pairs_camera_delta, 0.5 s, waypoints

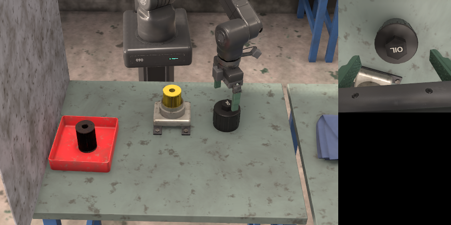R 176 -53 1749, 0 75 66, 37 61 -70, 110. Camera 1221, -1 -76 -65

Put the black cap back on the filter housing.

position x=+7 y=+6 z=+3 rotation rx=-0.1 ry=-3.5 rz=-3.7
